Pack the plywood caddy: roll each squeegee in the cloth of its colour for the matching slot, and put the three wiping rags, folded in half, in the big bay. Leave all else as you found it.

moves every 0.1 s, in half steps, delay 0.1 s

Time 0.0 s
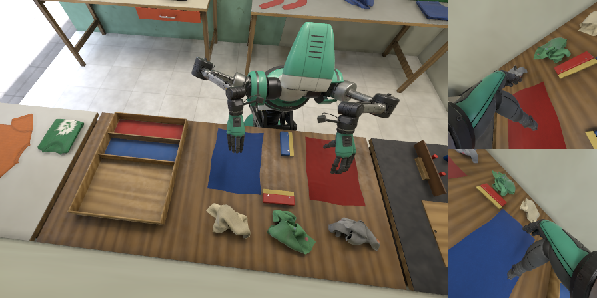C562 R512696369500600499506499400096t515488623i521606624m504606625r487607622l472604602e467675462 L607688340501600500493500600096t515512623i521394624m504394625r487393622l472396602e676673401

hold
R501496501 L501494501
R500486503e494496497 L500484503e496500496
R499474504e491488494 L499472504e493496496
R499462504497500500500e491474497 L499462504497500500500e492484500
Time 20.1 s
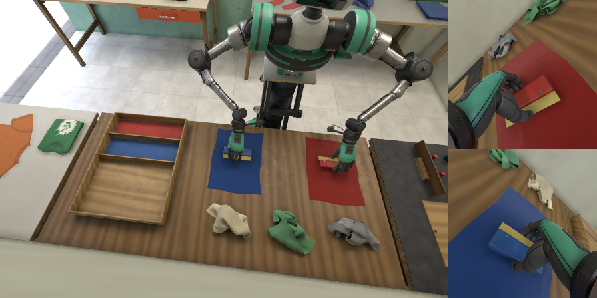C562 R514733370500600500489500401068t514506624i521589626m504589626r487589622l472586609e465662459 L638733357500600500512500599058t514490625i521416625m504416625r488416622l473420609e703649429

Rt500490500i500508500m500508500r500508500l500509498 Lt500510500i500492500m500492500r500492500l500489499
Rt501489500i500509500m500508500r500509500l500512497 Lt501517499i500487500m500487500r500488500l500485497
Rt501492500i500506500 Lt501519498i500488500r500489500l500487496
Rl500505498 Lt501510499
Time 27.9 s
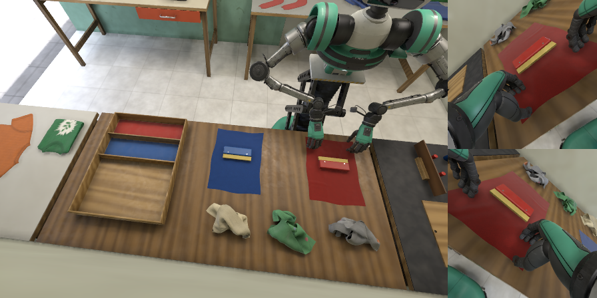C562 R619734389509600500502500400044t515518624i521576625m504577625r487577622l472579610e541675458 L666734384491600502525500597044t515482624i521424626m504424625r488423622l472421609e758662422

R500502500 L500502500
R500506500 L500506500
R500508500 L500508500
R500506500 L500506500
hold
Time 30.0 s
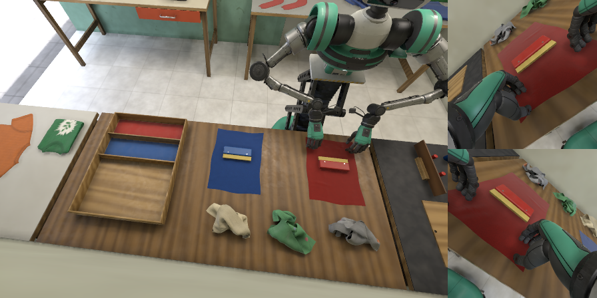C562 R619735388509600498503498400031t516523624i521569625m504571625r487568622l472573610e541675458 L666736384491600500525502597030t515477625i521433626m504430625r488432622l472427609e757663422

R499504496500500500500t499504500i500495500m500495500r500494500l501495500 L500504494t500495500i500506500m500505500r500506500l500505500
R499504496t500504500i500495500m500495500r500494500l500495500 L498504493t500495500i500506500m500505500r500506500l500505500
R499504496t500504500m500495500r500494500l500495500 L500504492t500495500i500506500m500505500r500506500l500505500
R498504493t500505500i500495500m500495500r500494500l500494500 L500504492t500494500i500506500m500505500r500506500l500506500
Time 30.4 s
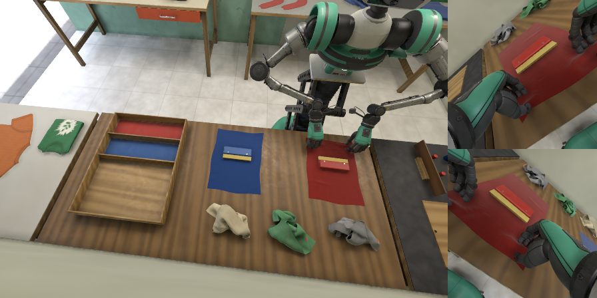C562 R619735388509600498503497400022t515527624i521563625m504565625r487561622l472567610e541675458 L665736383491600500525502597020t515473625i521441626m504436625r488439622l472433610e757663422

R498504493t500505500i500495500m500495500r500494500l500494500 L500504492t500494500i500506500m500505500r500506500l500506500
R500504492t500505500i500495500m500495500r500494500l500494500 L500504492t500494500i500507500m500505500r500506500l500506500
R500504492t500505500i500495500m500495500r500494500l500494500 L500504492t500494500i500507500m500505500r500506500l500506500
R498504490t500505500i500495500m500495500r500494500l500494500 L498504490t500494500i500507499m500505500r500506500l500506500
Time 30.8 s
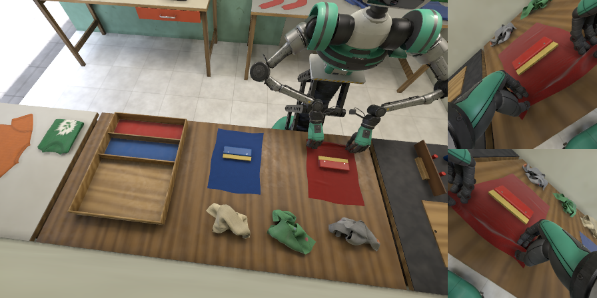C562 R619735386509600498503498400011t515532625i521558625m504559625r487554622l472560610e542676457 L665736382491600500525502597007t515467625i521448626m504443625r488446622l472440610e757663421

R498504490t500505500i500495500m500495500r500494499l500494500 L498502490t500494500i500505499m500505500r500506499l500506500
R498504490t500505500i500494500m500495500r500495499l500494499 L498504490t500493500i500504499m500505500r500505499l500506500
Rt500505500i500494500m500496501l500494499 L498504493t499492499m500505500l500506500
Rt499506500i500494499m500496501l501495500 Lt500497499m500506500l501505499
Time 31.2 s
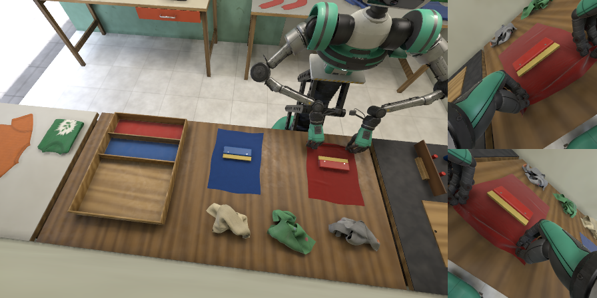C562 R619735385509600498503498400000t516537625i521552626m504553625r487547621l472552609e542676456 L665735380491600500525502597000t515463626i522451625m504449626r487453621l472448610e756663421

Rt499506499i500494498m500495500 Lt500494498i499503499m500501499
Rt499503499m500494499 Lt501483495i498508497m500503498
Rt500510497i500494498m500498499 Lt502472489i498513494m500504496
Rt502521492i499489495m500496497 Lt504466485i498517492m501507496
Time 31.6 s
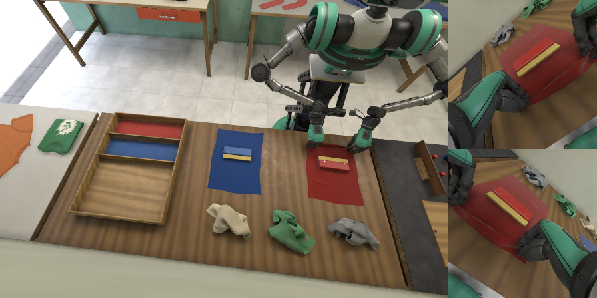C562 R619734384509600497503497400000t515536625i521551626m504550626r487547621l473549610e542676456 L664735380491600500525502597000t515462625i520451625m504451625r487453621l473451609e756663421

Rt503531487i498483493m500494496
Rt503533485i497482492m501492496
Lt504469485
hold
